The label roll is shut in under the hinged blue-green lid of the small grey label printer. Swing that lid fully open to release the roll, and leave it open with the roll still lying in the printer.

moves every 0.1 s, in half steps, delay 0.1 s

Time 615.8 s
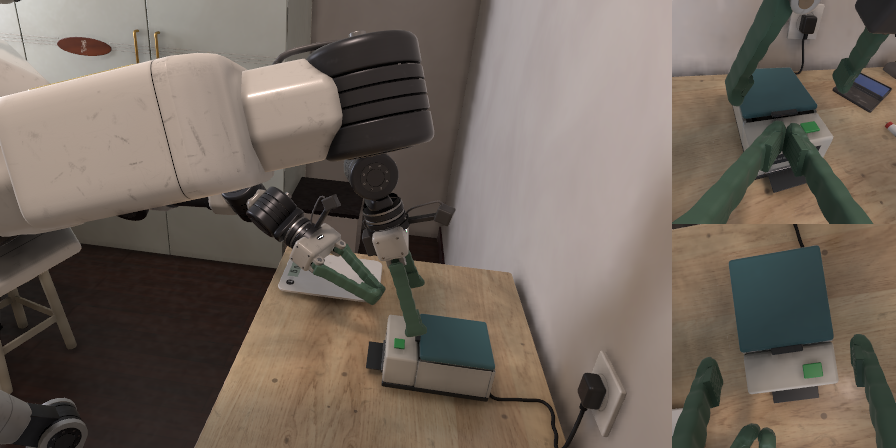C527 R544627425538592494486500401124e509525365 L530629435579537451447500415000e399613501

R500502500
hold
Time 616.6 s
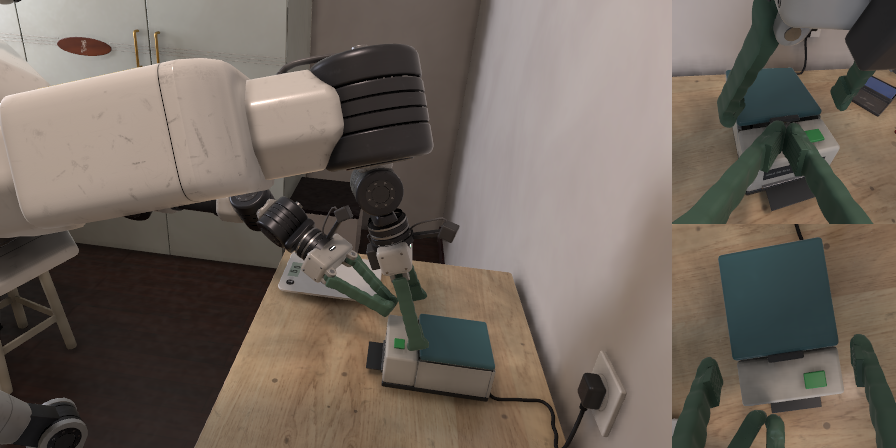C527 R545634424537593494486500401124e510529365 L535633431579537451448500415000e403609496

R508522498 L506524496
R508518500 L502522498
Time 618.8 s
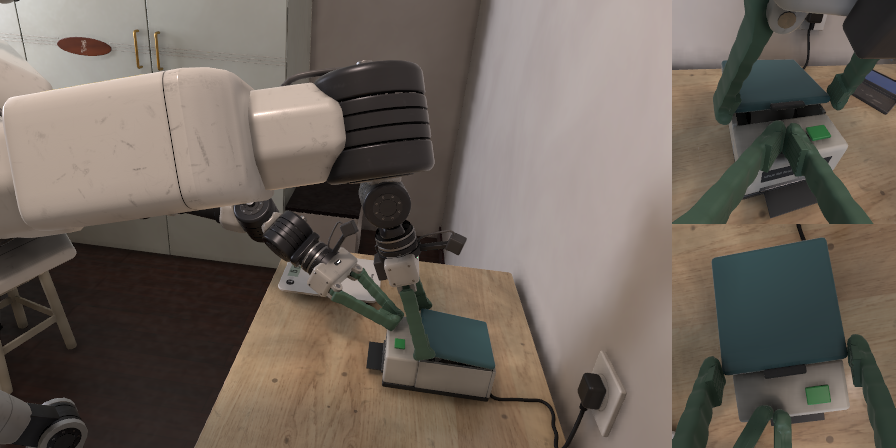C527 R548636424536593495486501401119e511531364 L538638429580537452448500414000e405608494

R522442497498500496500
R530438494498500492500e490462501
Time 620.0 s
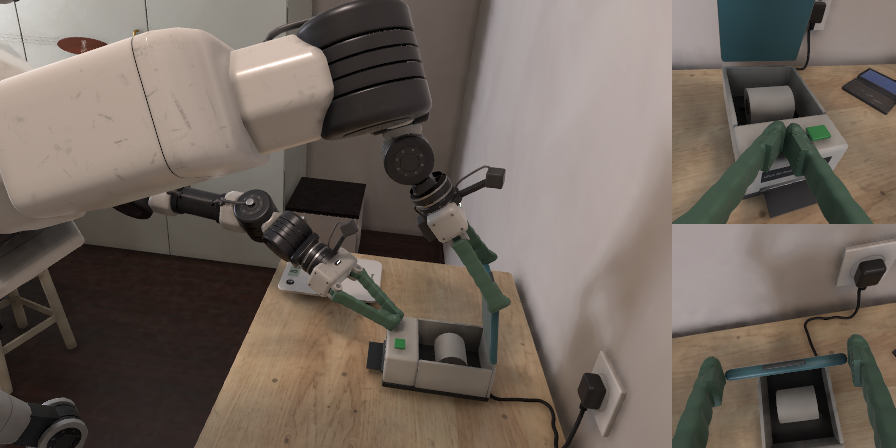C527 R573608420565576491486500401119e508520364 L538638429580537452448500414000e405608494

R536500494498500492500
R530502494
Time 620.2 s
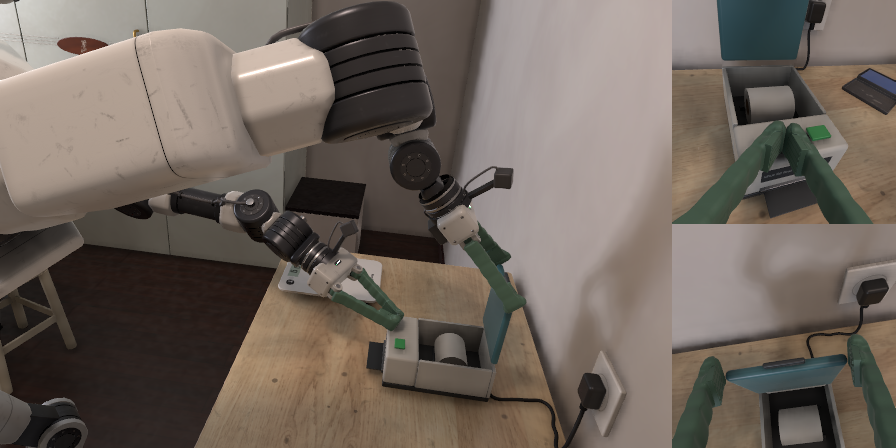C527 R578608419568572490486500401119e508521364 L538638429580537452448500414000e405608494

R522502497e500502502
Re498496504
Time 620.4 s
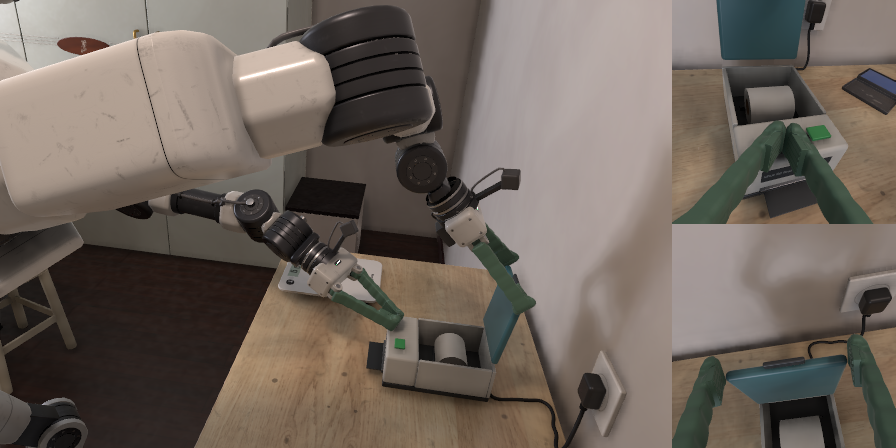C527 R581608419569571490486500401119e508521364 L538638429580537452448500414000e405608494

hold
R504502500500500498500
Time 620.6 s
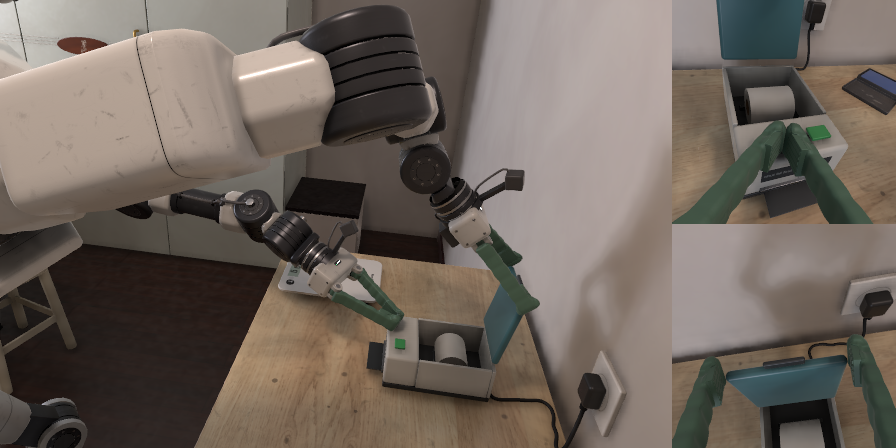C527 R582608418569571490486500401119e508521364 L538638429580537452448500414000e405608494

R504502498
hold
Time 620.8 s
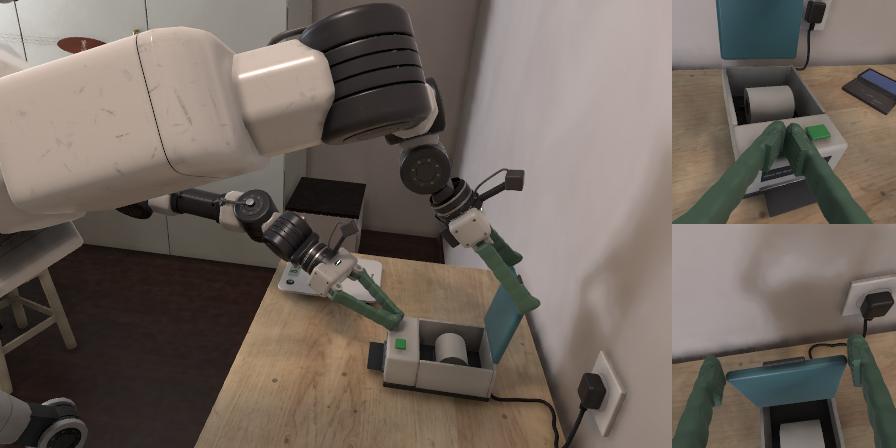C527 R583608418570571490486500401119e508521365 L538638429580537452448500414000e405608494

hold
hold
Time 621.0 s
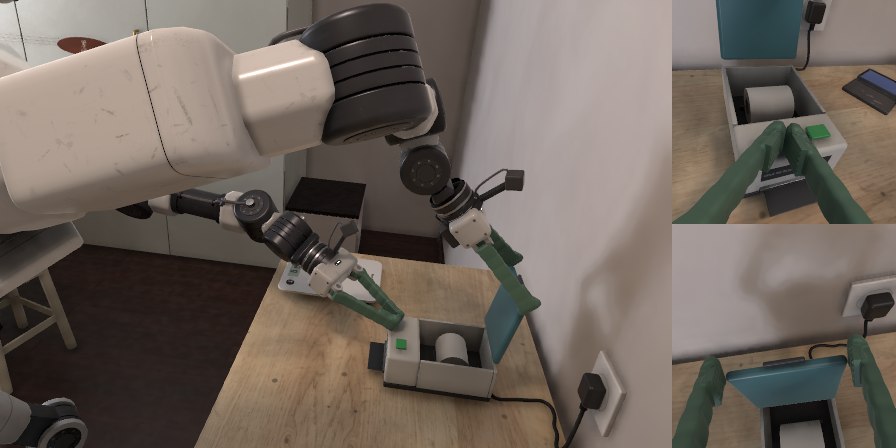C527 R583608418570571490486500401119e508521365 L538638429580537452448500414000e405608494

hold
R502504500500500500510
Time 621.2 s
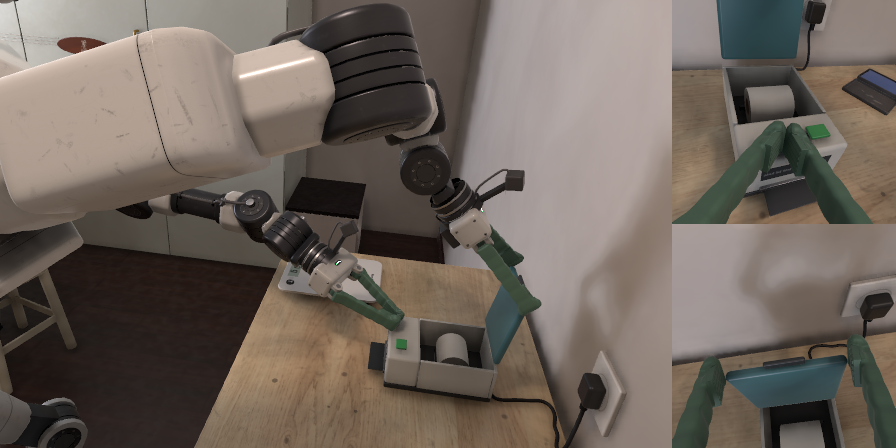C527 R583608418570571490486500401119e508521364 L538638429580537452448500414000e405608494

R500504500
hold
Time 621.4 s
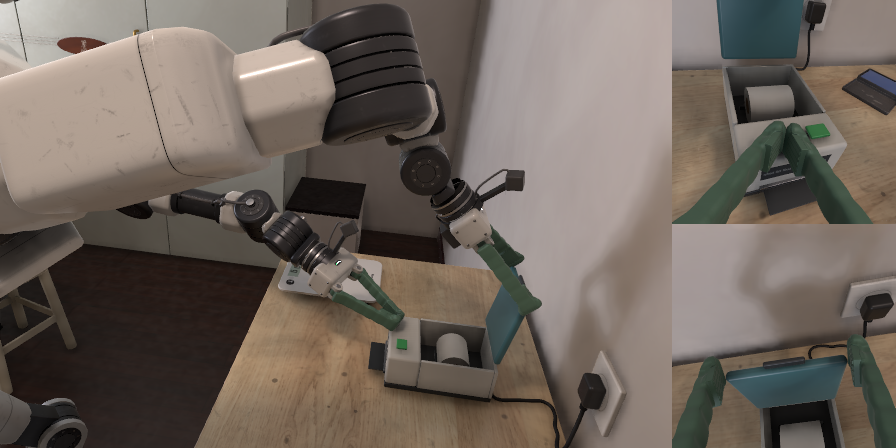C527 R583608418570570490486500401119e508521365 L538638429580537452448500414000e405608494

hold
R498490500 L494498504
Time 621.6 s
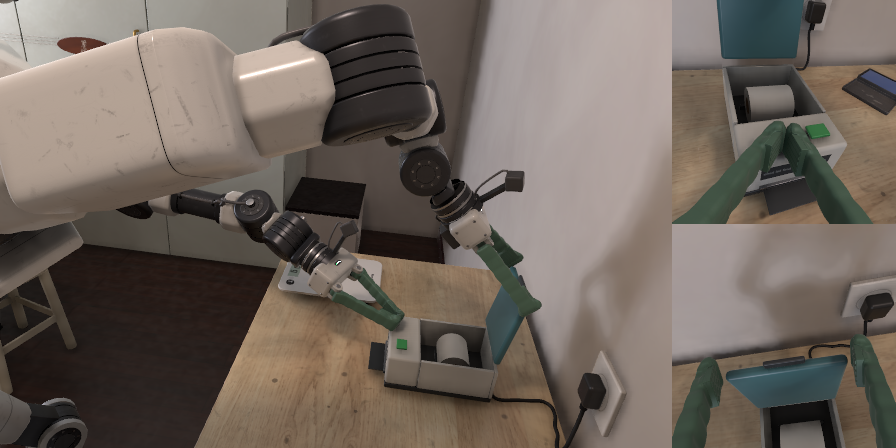C527 R583608418570570490486500401124e508521365 L538638429580537452448500414000e405608494

R492468502 L484476509
R480446505 L471450518
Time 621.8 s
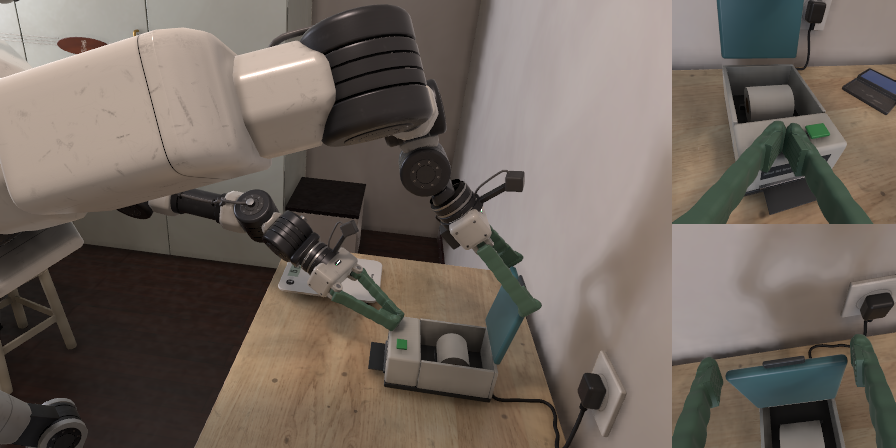C527 R583608418570570490486500401124e508521364 L537638429579537452448500414000e405608494

R462432506 L454440529
R446432509 L442444535500500500540
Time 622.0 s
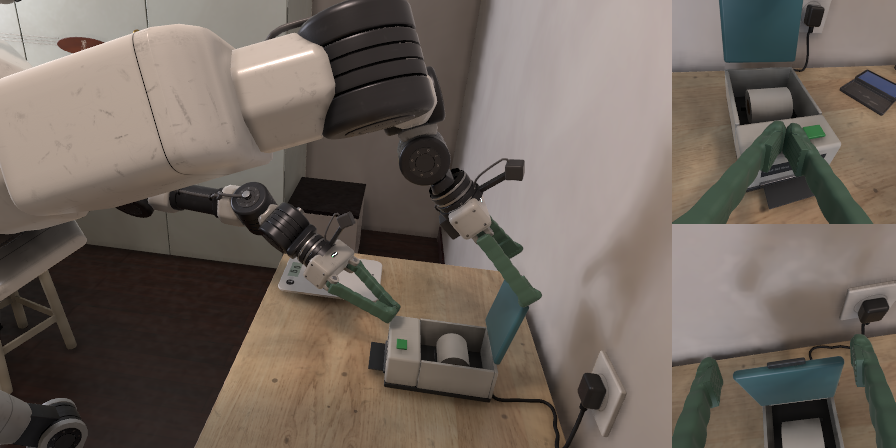C527 R581602419570570490486501401124e507518363 L535633431579538452449500414000e403609498

R438440510e480452505 L438450540500502500540
R442456509e483460509 L444460535500502500540
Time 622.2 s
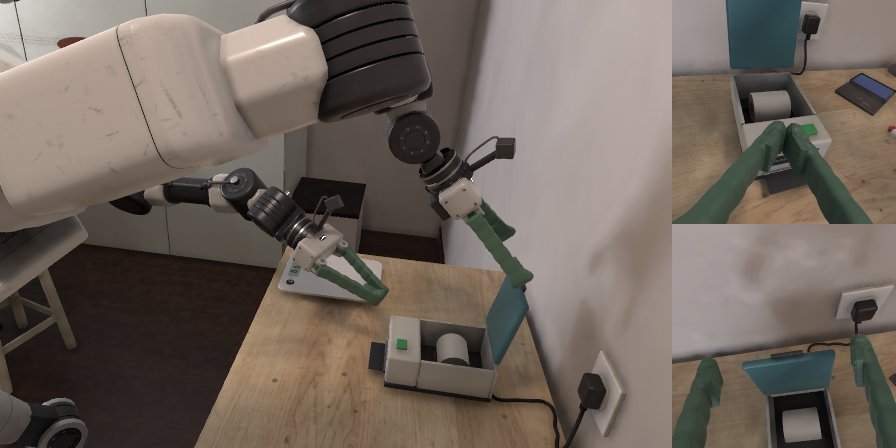C527 R576595419570570491486501401124e506514362 L528627435580538453449500414000e399611504

R454470509e485468511 L457472527500500500540
R472484504e489478511 L475486514500500500540
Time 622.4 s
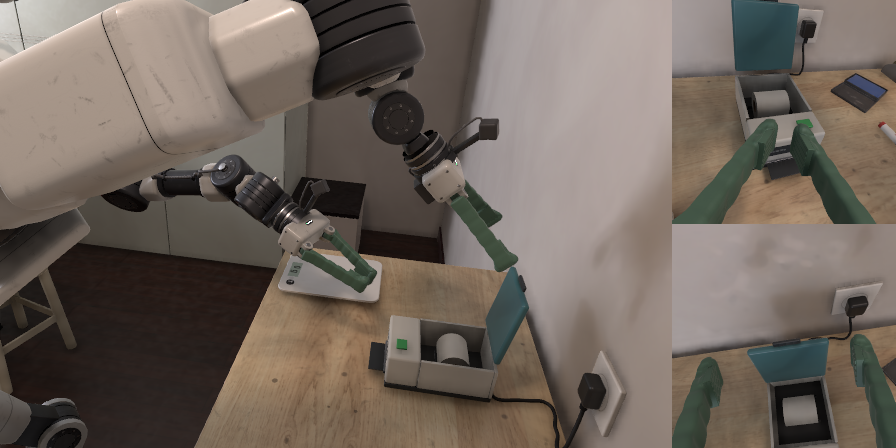C527 R569589420571570491486501401124e504509363 L522622439579538452449500414021e395612510

Re492486508 L490494507500502500540
R498500500 L498498502498502500540
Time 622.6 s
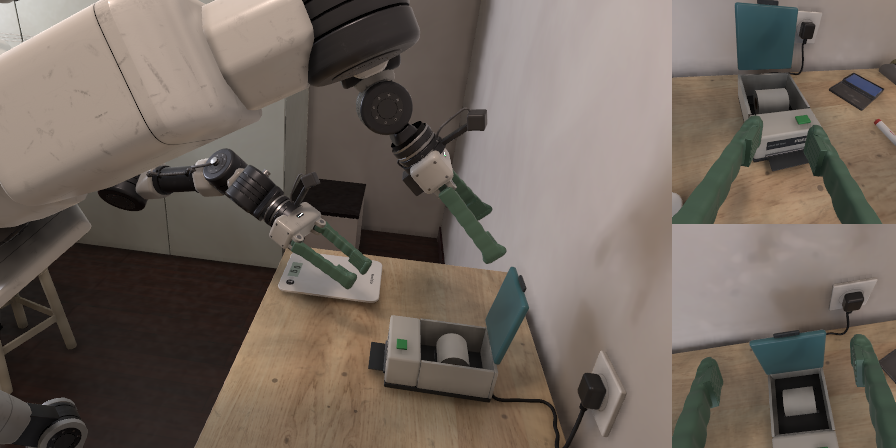C527 R566587421571570491486501401124e502506363 L519620440580538453449500414049e393613512

R500502500 L502500502500500500540
L500502500500500500540
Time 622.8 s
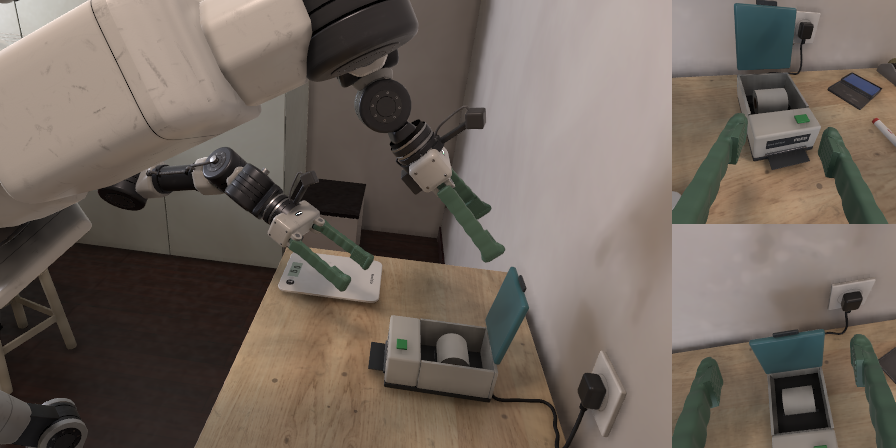C527 R566587421570570490486500401124e502506364 L519620441579538452448500415078e393613513

L500500498500500500531
hold
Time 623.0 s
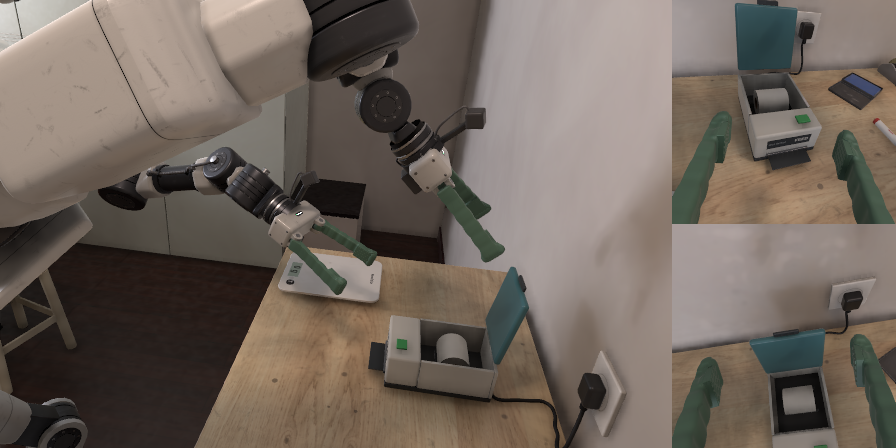C527 R565587421570570490486500401124e502506364 L519620441579538452448500414107e393613513

R500500500
hold
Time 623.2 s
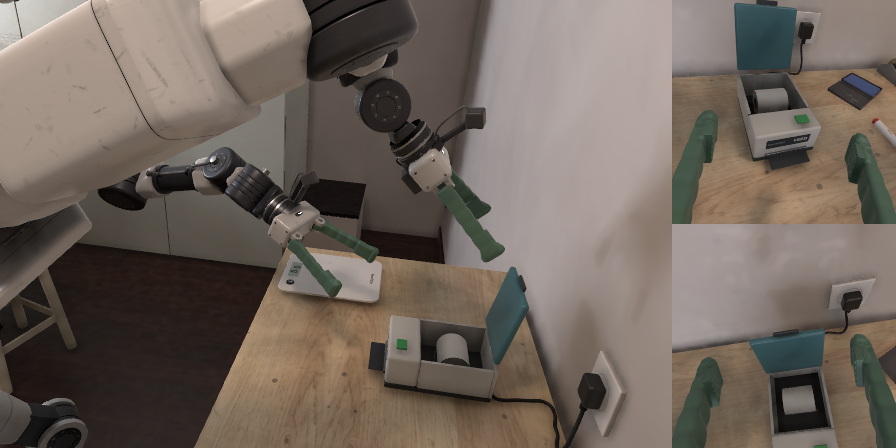C527 R565587421570570490486500401124e502506364 L519620440579538452448500414123e393613513

hold
hold
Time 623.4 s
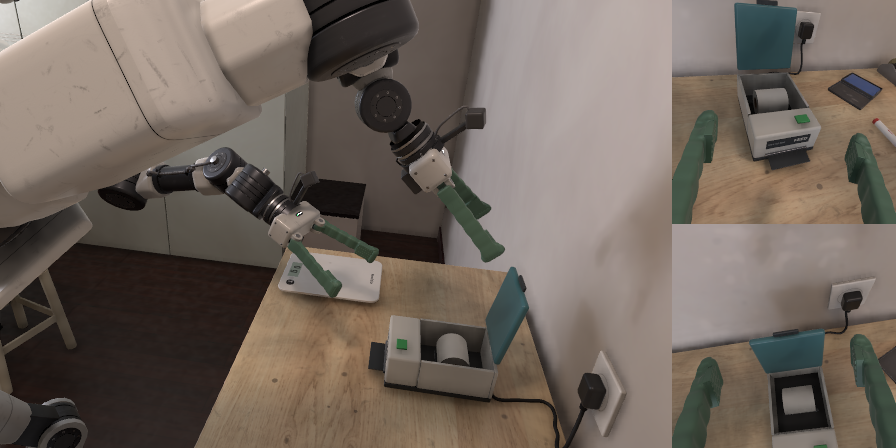C527 R565587421570571490486500401124e502506364 L519620440579538452448500414123e393613513

hold
hold
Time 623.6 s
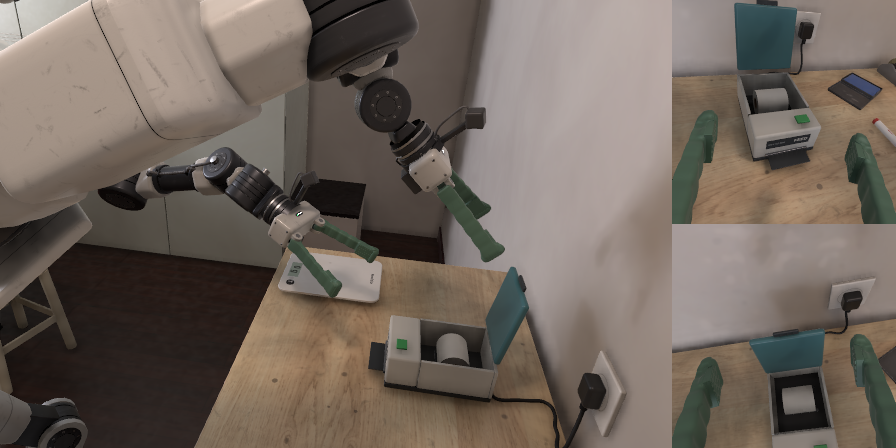C527 R565587421570571490486500401124e502506364 L519620440579538452448500414123e393613513

hold
hold
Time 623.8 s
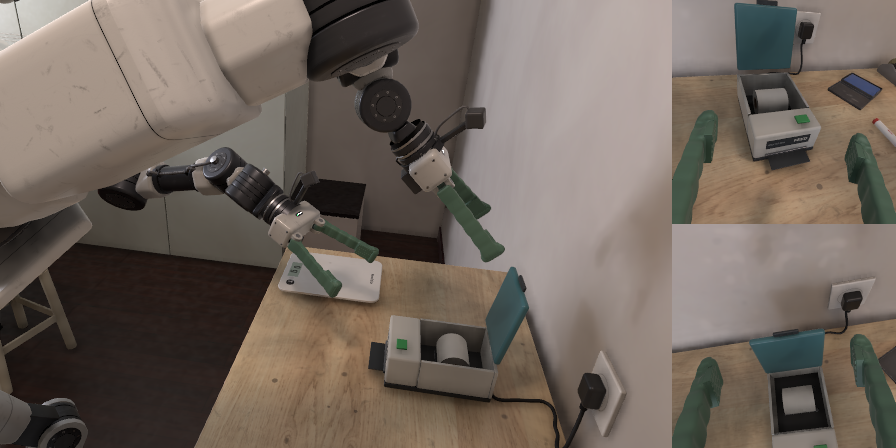C527 R565587421570571490486500401124e502506364 L519620440579538452448500414123e393613513

hold
